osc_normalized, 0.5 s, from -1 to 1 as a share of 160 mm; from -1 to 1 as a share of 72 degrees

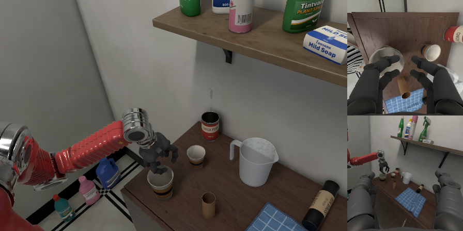R 373 -110 1304, 20 98 -7, 95 -18 26, 126, tips 18 -74 147, 18 74 147, -18 74 147, -18 -74 147. L 291 483 1010, 24 20 -95, 74 59 31, 24, tips 18 20 147, 18 -19 147, -18 -20 147, -18 20 147. Camera 359 -85 1721, -3 75 -66, 100 -4 -9

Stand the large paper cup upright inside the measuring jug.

[0.000, 0.000, 0.000, 0.000, 0.000, 0.000, -1.00, 0.000, 0.000, 0.000, 0.000, 0.000, 0.000, 0.000, 0.000, 0.000, 0.000, 0.000, 0.000, 0.020, -0.019, -0.011, 0.001, 0.002, 0.020, 0.62, 0.000, 0.000, 0.000, 0.000, 0.000, 0.000, 0.000, 0.000, 0.000, 0.000, 0.000, 0.000]
